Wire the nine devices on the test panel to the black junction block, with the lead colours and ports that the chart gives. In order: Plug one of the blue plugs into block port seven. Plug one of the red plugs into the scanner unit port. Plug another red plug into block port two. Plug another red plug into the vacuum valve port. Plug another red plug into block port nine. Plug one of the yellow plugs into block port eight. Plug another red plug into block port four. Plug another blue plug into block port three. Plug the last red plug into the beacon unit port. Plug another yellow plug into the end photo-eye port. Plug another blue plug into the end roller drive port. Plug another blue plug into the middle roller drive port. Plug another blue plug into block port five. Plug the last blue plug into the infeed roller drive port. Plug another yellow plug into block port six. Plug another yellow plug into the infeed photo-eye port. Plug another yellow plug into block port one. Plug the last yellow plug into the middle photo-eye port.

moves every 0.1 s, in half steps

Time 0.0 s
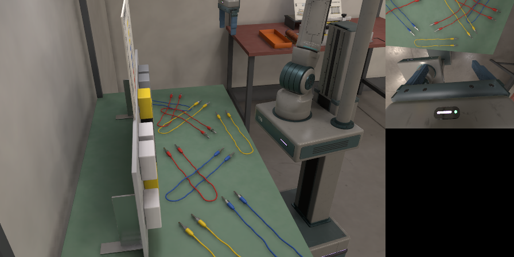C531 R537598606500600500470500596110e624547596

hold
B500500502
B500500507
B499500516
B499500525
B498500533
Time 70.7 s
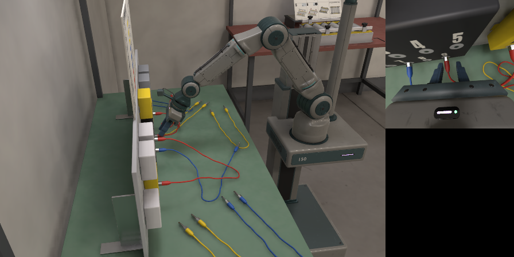C531 R465683548446584499498500600031e572586551

R550468590498566501500
R546478605500572503500
R541490611501572502500
R538498611503572500500
R540502614502574499500
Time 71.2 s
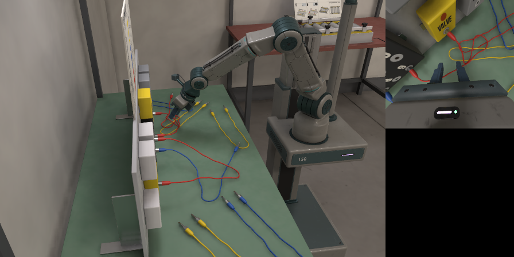C531 R478677574454583531557501582031e580585537

R540506614502574499500
R542508613503572500500
R546512612503572500500
R550514610503572500500
R550516607502572499500
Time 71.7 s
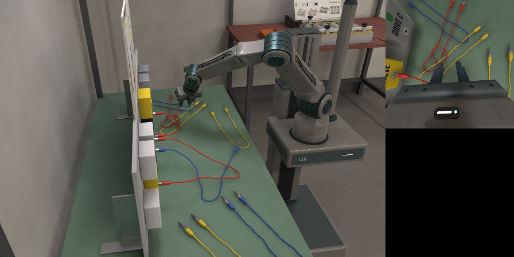C531 R490680603483583554595501530031e570595529

R553520605502572499500
R557520602502572499500
R557524597502570499500
R558528591502570499500
R553530580502562499500
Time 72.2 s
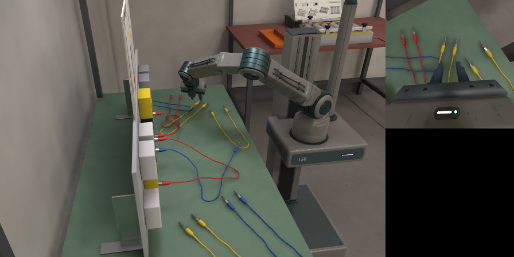C531 R503685626516582555596500472031e552610536

R541528557500548500500
R526522533500530500500
R512510513
hold
R500500500500500500500
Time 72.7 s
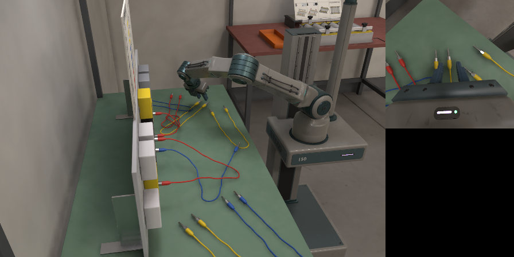C531 R511690637532582547583500444031e546616543

R500500500
hold
hold
hold
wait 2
R505516511500498500500
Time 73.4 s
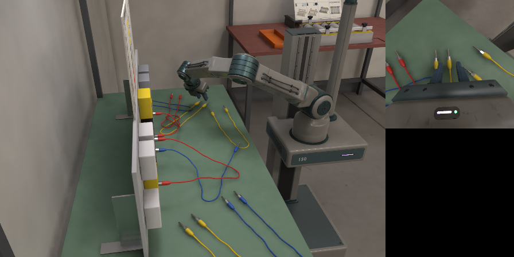C531 R511690637532582547583500444031e546616543

R511532522
R513546525500498500500
R508550519
R505542511501498502500
R502530506
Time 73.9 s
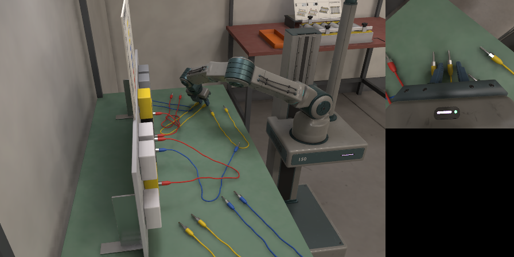C531 R513701642531582548584500445031e543621546

R501518502
R500512500
hold
R499506498500500500468
hold
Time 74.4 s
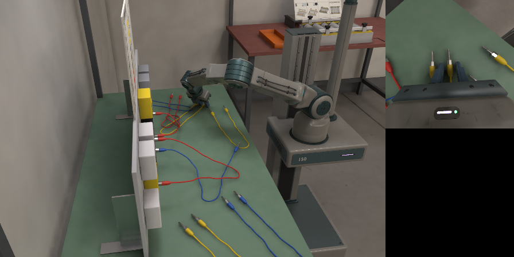C531 R514703642532582548584500445015e542622546

hold
hold
R498506501
hold
hold
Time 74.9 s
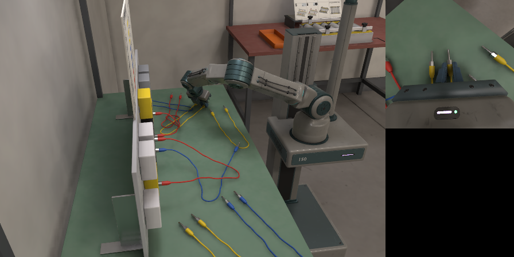C531 R514703642531582548584500445013e542622546

hold
hold
hold
hold
hold
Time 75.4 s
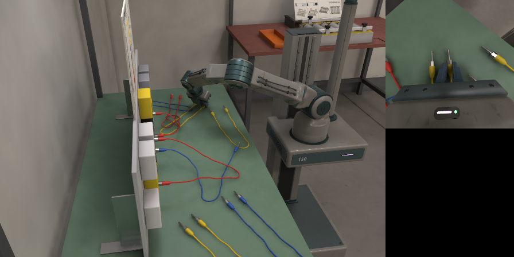C531 R514703642531582548584500445013e542622546

hold
hold
hold
R492486486500486500500
R487466465499470498500
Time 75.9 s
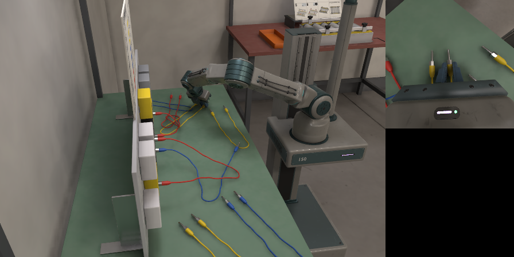C531 R513703641530582549586500448013e543620545

R480454431500452500500
R474456406500440500500
R466460389500434500500e588422437
R466464384500434500500e591426452
R466466384497434500500e589434463
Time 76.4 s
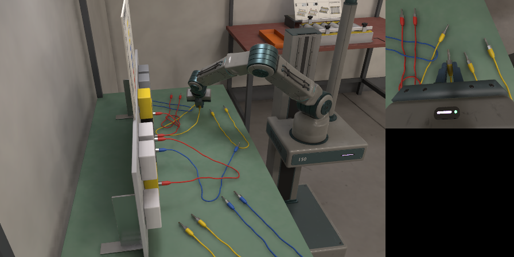C531 R505691617501582558600500499013e563602529

R465466383497434500500e585440474
R463462384500434500500e581442489
R462462382500434500500e577446504
R462460382498434501500e571450516
R460458383498434501500
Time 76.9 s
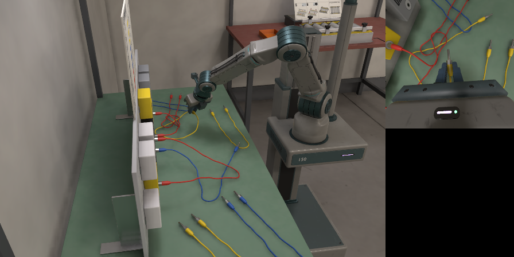C531 R495681586468582547583500556013e584588527

R459458382500432500500
R458458380500432500500
R458460380498432501500
R458466380498430501500
R454480378500428500500
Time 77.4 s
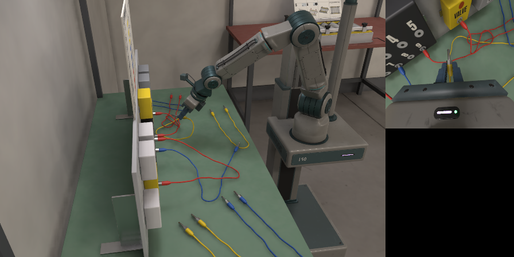C531 R484671554446582520534500594013e592579538

R452502382500432500500
R457542406498444501500
R462576434497458500500
R476582463497474500500
R487566485
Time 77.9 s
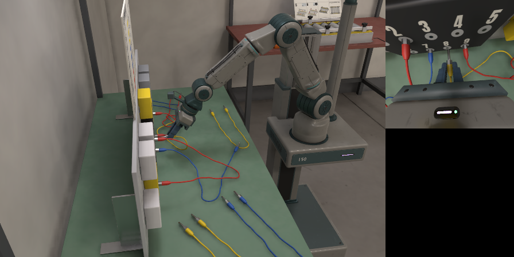C531 R473683533444582494489500599013e579583546

R497538500
R500516503500500500500
hold
hold
hold
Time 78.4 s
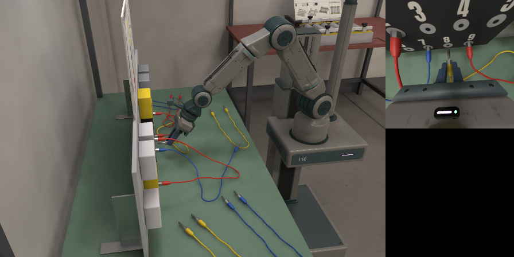C531 R473687532443582493488500599013e576585546

hold
hold
hold
R497498500
R493496497500500497500
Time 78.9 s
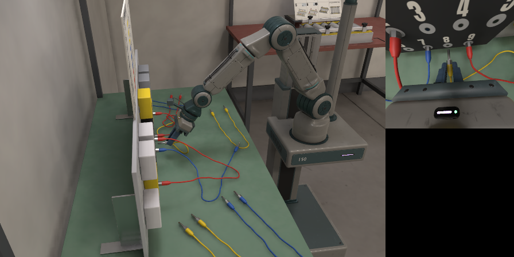C531 R472687533443582493488500599013e576585546

R487494499
R482496498500500497500
R478500496
R474500494
R470502497
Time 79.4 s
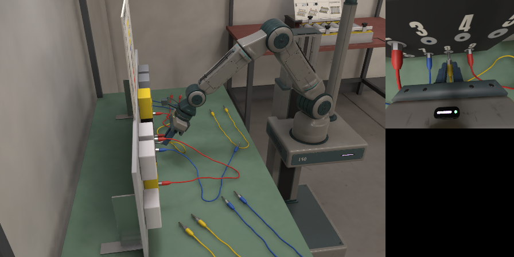C531 R468687532446584493488500599014e573587545

R468500496
R460500496
R459500495
R459502495
hold
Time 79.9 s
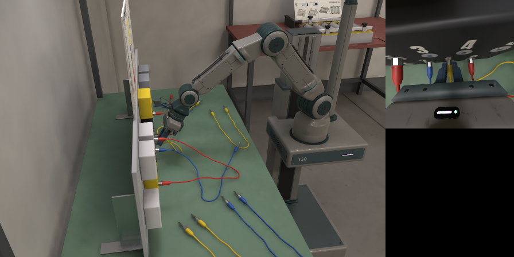C531 R463686531447585493488500599013e569590545

hold
hold
R492502499
R503502500
R504502502
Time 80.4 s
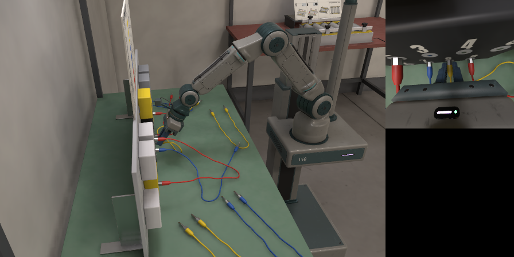C531 R463686531446584493488500599013e569590545

R504502502
hold
hold
hold
hold
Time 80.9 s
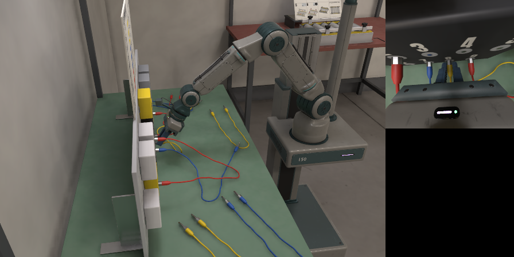C531 R463686531445583493488500599013e570589545

hold
hold
R500500500500500500500
hold
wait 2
R500500500500500500519
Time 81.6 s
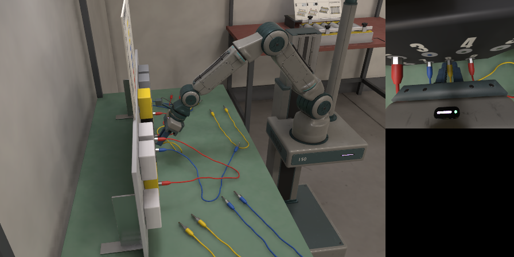C531 R463686531445583493488500599013e569589545

hold
hold
R515488507500504500500
R534470517500510500500
R546454546500524500500
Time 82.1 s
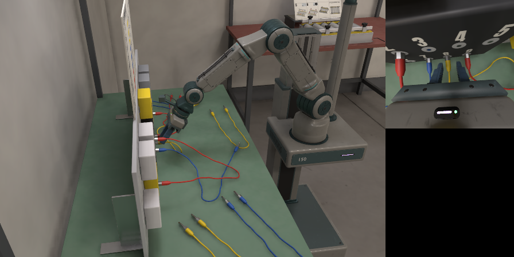C531 R467682534445583496493500600032e573587544

R545452586500540500500
R534462616500554500500
R524474633500564500500
R519482636502568499500
R526484634503568500500
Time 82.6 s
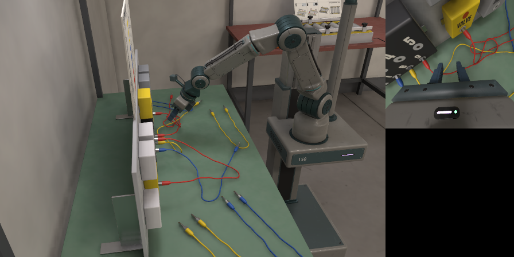C531 R476674565450583524544500590032e583583539

R530484617503556500500
R530488587502538499500
R520494552502522499500
R509498523
hold
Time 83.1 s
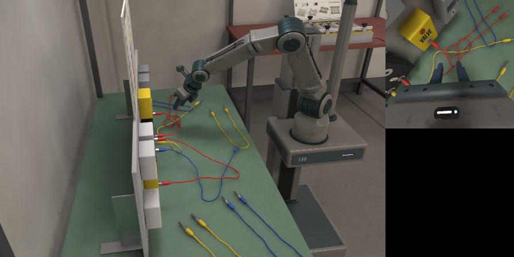C531 R482672581457583537565500576032e583584535

hold
hold
B496500500
B484500500
B469500500
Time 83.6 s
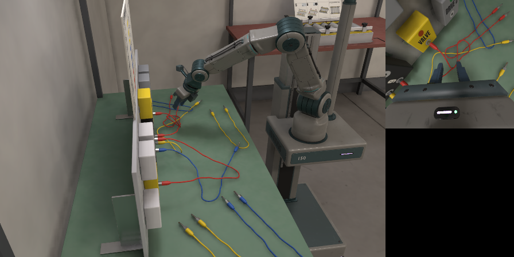C531 R481672584457583537564499577032e583584538

B455500499
B446500499
B441500499
B441500500
B445500500
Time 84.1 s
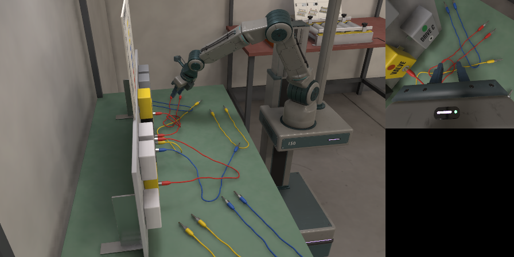C531 R477672613457583537564499576032e579584565

B455500501
B468500501
B484500500
hold
hold
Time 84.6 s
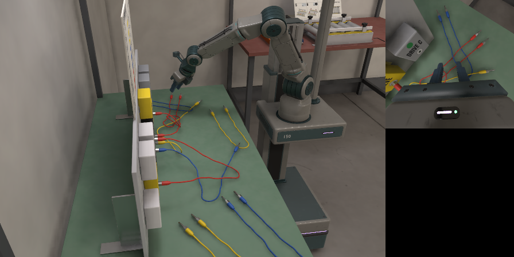C531 R476672625457583537564499576032e577584580

hold
hold
hold
R502506526500514500500 B500500500
R505516555498530501500
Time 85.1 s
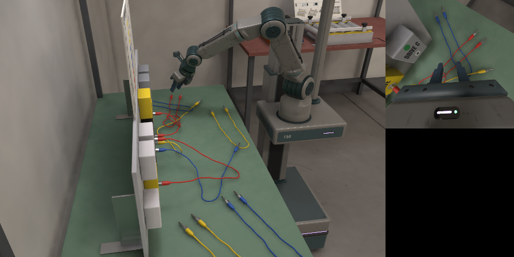C531 R476672628460583539570500572032e576585579

R507530579500548500500
R511538591501562502500
R510542596503570500500
R513542599500572500500
R513540599500570500500
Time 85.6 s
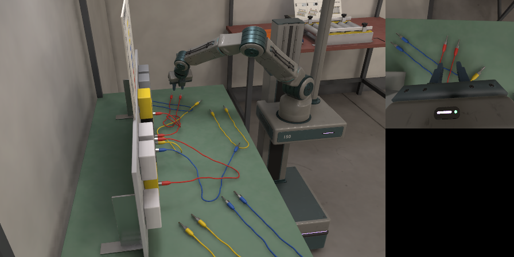C531 R480683652488583555598500522032e559601574

R512536595503566500500
R510534572503552500500
R508532549500536500500
R505518524500518500500
R501506509
